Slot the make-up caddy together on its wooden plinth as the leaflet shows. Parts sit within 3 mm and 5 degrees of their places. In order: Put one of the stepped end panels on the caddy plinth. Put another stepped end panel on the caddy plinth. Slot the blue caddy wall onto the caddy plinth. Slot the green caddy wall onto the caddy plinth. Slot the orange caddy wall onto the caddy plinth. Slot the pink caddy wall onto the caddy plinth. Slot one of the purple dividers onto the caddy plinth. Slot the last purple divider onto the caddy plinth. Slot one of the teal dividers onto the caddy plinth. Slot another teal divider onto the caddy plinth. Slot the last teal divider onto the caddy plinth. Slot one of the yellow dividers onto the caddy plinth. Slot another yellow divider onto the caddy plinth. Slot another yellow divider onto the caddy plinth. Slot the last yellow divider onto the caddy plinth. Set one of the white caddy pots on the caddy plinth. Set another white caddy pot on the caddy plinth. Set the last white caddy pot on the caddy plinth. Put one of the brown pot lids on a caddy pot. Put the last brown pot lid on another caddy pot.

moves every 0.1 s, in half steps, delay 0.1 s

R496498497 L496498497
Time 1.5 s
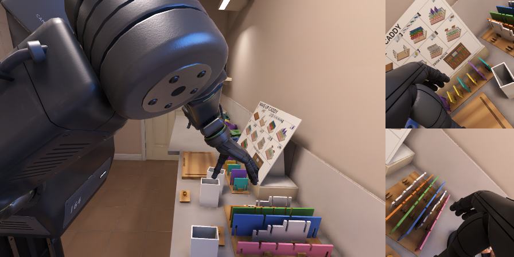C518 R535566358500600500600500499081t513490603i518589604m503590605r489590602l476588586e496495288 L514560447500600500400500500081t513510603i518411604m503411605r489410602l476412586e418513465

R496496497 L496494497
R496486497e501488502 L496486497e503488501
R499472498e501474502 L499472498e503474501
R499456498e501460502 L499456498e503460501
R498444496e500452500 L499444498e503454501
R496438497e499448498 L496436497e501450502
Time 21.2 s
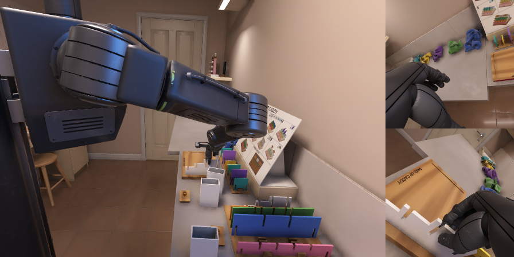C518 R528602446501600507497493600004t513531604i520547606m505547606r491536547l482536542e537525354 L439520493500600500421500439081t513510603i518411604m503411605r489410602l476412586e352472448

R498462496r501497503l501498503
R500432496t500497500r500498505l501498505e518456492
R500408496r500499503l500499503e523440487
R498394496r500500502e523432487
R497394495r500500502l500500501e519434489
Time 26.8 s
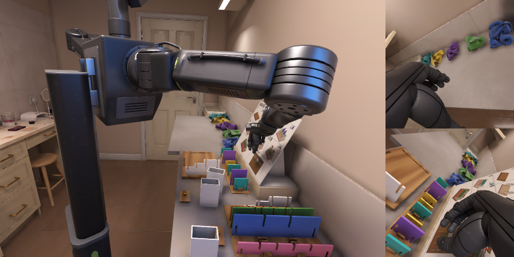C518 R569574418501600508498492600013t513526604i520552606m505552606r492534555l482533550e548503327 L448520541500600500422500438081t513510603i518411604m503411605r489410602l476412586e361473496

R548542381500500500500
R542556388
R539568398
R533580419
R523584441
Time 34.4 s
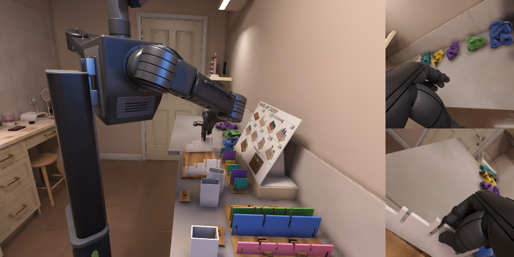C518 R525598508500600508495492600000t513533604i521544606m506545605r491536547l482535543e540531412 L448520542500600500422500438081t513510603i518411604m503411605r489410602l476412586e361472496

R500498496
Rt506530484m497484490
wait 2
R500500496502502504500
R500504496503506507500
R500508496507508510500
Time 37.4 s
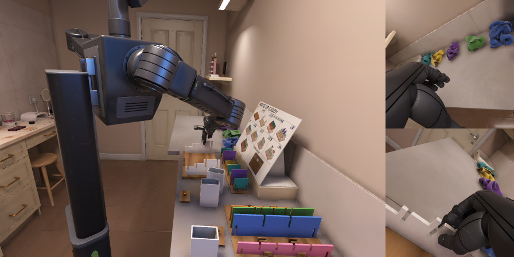C518 R525603508494599511501489599005t512530604i521547606m506548605r491536547l482535543e539535410 L448520542500600500422500438081t513510603i518411604m503411605r489410602l476412586e361472496

R497464495t500496500l501498503
R495450485t500498500m499503500r500498506l501498504e524474485
R490444469r500500504l500499502e533474471
R485438443i499500499r500500502l500500501e544472448
R475434417r500500502l500500501
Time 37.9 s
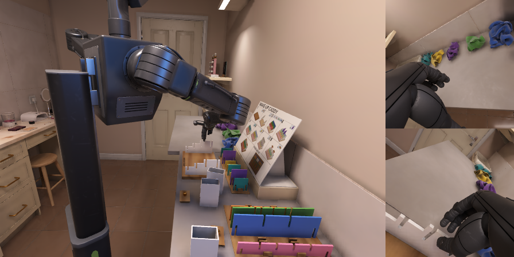C518 R524595505495599512501488599014t512526604i520552606m505552605r491534552l482533547e542532408 L448520542500600500422500438081t513510603i518411604m503411605r489410602l476412586e361472496

R468430398
R464432389r500500502l500500501
R465436391l501500501
R468442398r500500501l501500501
R473456418l500500501
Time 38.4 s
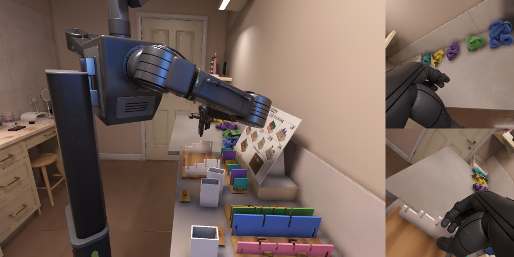C518 R518580485495599512501488599014t512526604i520552605m505552605r491534555l482533548e552528391 L448520541500600500422500438081t513510603i518411604m503411605r489410602l476412586e361472496

R480468439l500500501
R487482462l500500501
hold
hold
hold
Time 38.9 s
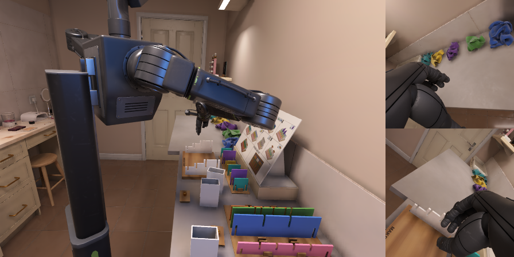C518 R514575475495599512501488599014t512526604i520552605m505552605r491534555l482533550e555526381 L448520542500600500422500438081t513510603i518411604m503411605r489410602l476412586e361473496

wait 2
B500500499
B503503492
B509509477
B515515461
B520519448
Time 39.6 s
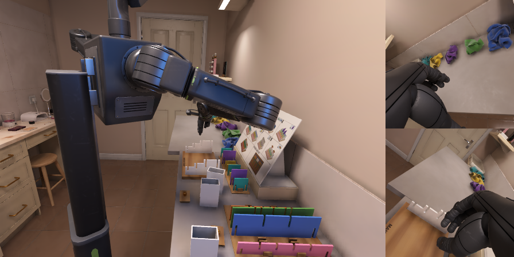C518 R518575473495599512505488599014t512526604i520552605m505552605r491534555l482533550e554526380 L455519543500600500419500442081t513510603i518411604m503411605r489410602l476412586e365473500

B524523438
B527525432
B528525430
B527524433
B523522440
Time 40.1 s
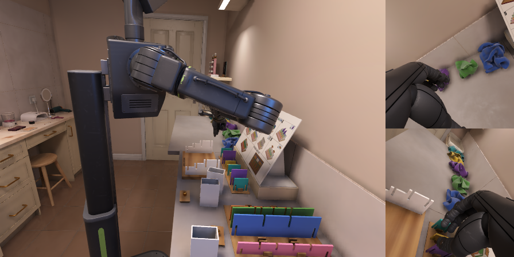C518 R538575471498599512529489595014t512526604i520552605m505552605r491534555l482533550e550526371 L494520555500600499407500463081t513510603i518411604m503411605r489410602l476412586e394473532

B519518450
B514513464
B508507480
hold
hold
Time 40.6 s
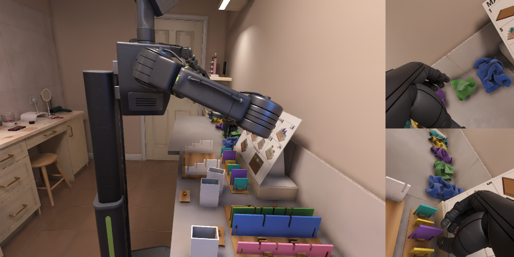C518 R549575467500599513542489590014t512526604i520552605m505552605r491534555l482533550e546526364 L517520555500600500403500476081t513510603i518411604m503411605r489410602l476412586e418472549

hold
hold
R503500501
hold
hold
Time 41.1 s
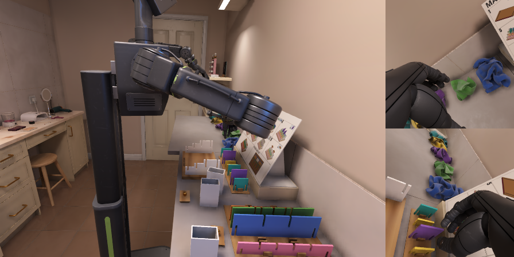C518 R549575466500599513542489590014t512526604i520552605m505552605r491534555l482533550e547526365 L516520555500600500403500476081t513510603i518411604m503411605r489410602l476412586e418473549

hold
hold
R501500479499498498500
R507504459498496496500
R514510431497492493500
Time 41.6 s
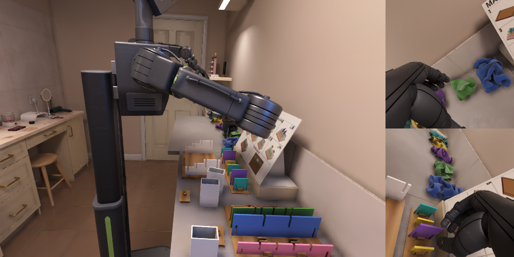C518 R549575465500599512541489590014t512526604i520552605m505552605r491534555l482533550e546526364 L516520555500600500403500476081t513510603i518411604m503411605r489410602l476412586e418472549

R520514407496488491500
R524516385495486489500
R527516373494486487500
R527518368493484485500e454452400
R527520368493484485500
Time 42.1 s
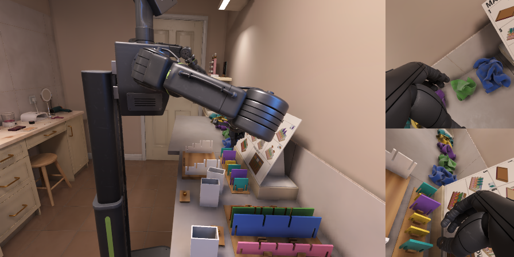C518 R554579444507599510532489594014t512526604i520552605m505552605r491534555l482533550e541522347 L516520555500600500403500476081t513510603i518411604m503411605r489410602l476412586e418472549

R527522368493484485500
R529522367494484487500
R529522367494484487500
R529522367496484486500
R527524368495486485500
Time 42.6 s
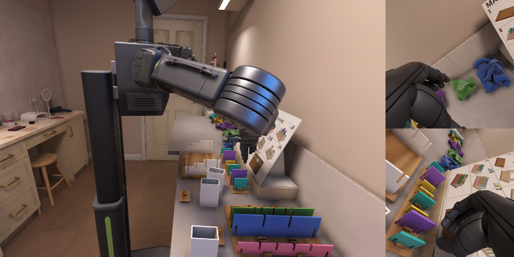C518 R561583416516598507519490598014t512526604i520552605m505552605r491534555l482533550e528512328 L516520555500600500403500476081t513510603i518411604m503411605r489410602l476412586e418473549

R527526368495484485500
R527528368495484485500
R530528369497484484500
R528532370498484486500
R529534372498484486500
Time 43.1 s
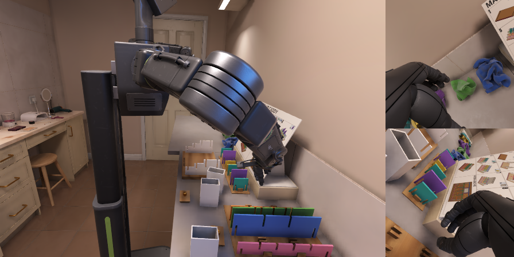C518 R568589388526596507507491599014t512526604i520552605m505552605r491534555l482533550e515508317 L516520555500600500403500476081t513510603i518411604m503411605r489410602l476412586e418473549

R525536383498486486500
R522536399498488486500
R515536427499490489500
R508532452
R504520476
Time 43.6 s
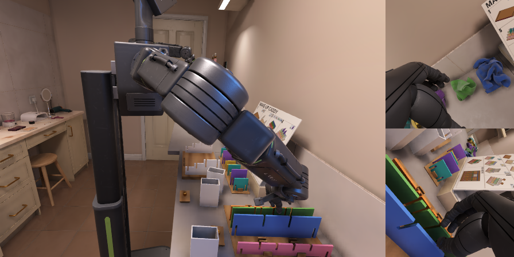C518 R573598365534594509497492600014t512526604i520552605m505552605r491534555l482533550e509511315 L516520554500600500403500476081t513510603i518411604m503411605r489410602l476412586e419473549

R500508491499498498500
hold
hold
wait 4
R499500503
hold
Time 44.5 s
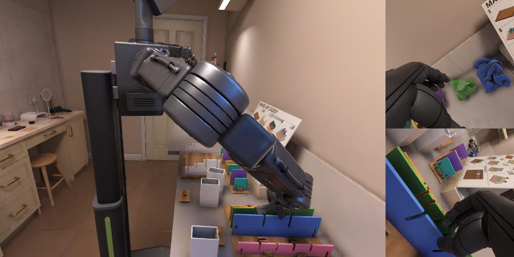C518 R573599364534594509496492600014t512526604i520552605m505552605r491534555l482533550e510512315 L516520555500600500403500476081t513510603i518411604m503411605r489410602l476412586e419473549

hold
hold
R497514499
R499528498
R499536498
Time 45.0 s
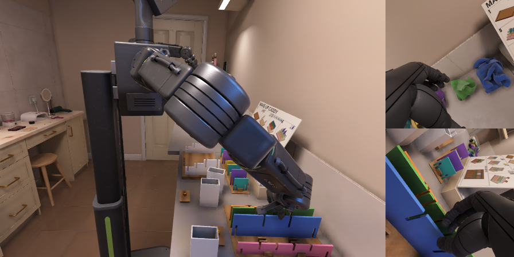C518 R573600364534594509496492600014t512526604i520552605m505552605r491534555l482533550e510512315 L516520555500600500403500476081t513510603i518411604m503411605r489410602l476412586e419473549

R499532498t500502500i500499500m500497500
R500522500499500498500t500505500i500496500m500495500
R497512499m500495500
Rt500504500i500496500m500494500
Rt500504500i500496500m500495500
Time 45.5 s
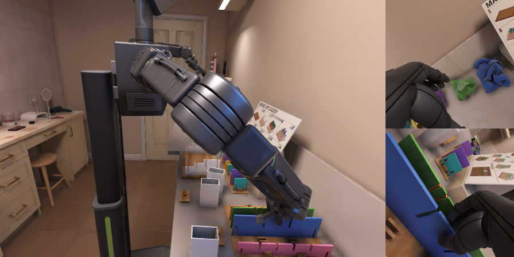C518 R574606364535593509496492600005t512530604i520548605m505548606r491534555l482533550e512515317 L516520555500600500403500476081t513510603i518411604m503411605r489410602l476412586e418473549

Rt500503500i500496500
Rt500499500i500496500m500500499
Rt501507498i500498499m500496498
R500498500t503520492i498493497m499490495r500500498l501500499
R500486500t504531484i497488494m499485492l501500498
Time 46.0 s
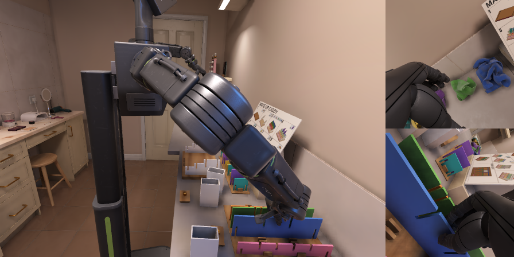C518 R573606364535593509496492600002t512531605i520545605m505545606r491534555l482533550e512515317 L516520555500600500403500476081t513510603i518411604m503411605r489410602l476412586e419473549

R497468499t505533482i497485493m498483490r500500498
R497446499t504531482i497485492r500500498l501500498
R497426499i499484492r500500498l501500498
R495410503t504530483r500500498
R492398506500498500500m498484490r500500498l500500498
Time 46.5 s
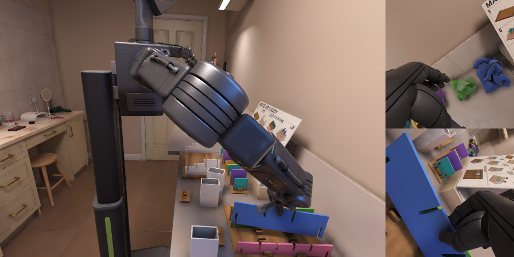C518 R574597364535593508496492600000t513534604i517546605m506544605r492534552l483533546e509512315 L516520554500600500403500476081t513510603i518411604m503411605r489410602l476412586e418473549

R485386516500492500500
R477380526500486500500r500500498l500500498
R466382540500480500500
R455388554501474502500
R444402568501468502500t502530483r500501498l500501499
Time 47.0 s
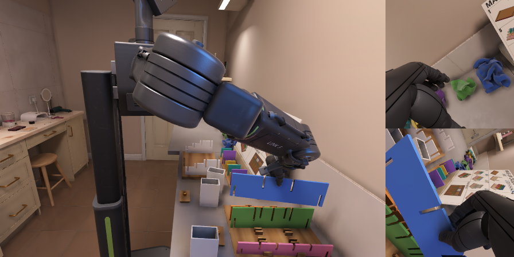C518 R569573369534593511488493599000t513534604i516546605m505544605r492534549l482533544e500504311 L516520554500600500403500476081t513510603i518411604m503411605r489410602l476412586e419473549

R436414581501462502500
R431432589500458500500
R428446597500454500500
R430460601501454502500t501529483i500483491r500501499l500501500
R432470605503452501500
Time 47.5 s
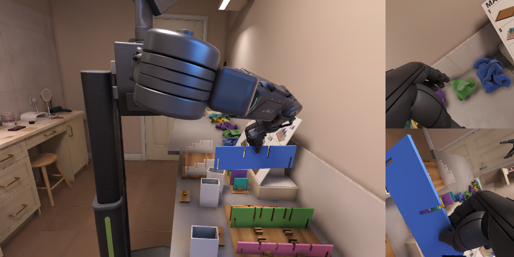C518 R554556389529594520458493590000t513534604i517546605m505544605r492535547l482534543e501503311 L516520555500600500403500476081t513510603i518411604m503411605r489410602l476412586e419473549

R437480607503452501500
R442486608503452501500
R448494610501452502500
R452500611500452500500t500529484i499484492r499501500e605520568
R459506612500454500500
